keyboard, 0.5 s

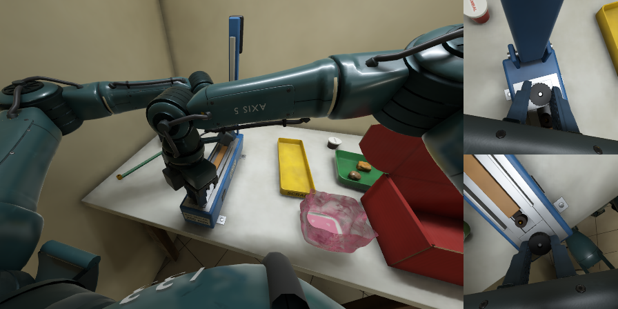R -82 308 213, 0 100 0, 75 0 -66, 28. L -9 306 471, 31 88 35, 74 0 -67, 27. Base. Head 14 40. Camera 405, 0 65 76, 100 0 0

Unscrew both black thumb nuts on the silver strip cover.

R> d3 q57 x6 L> r1 w1 i1 q58 x5
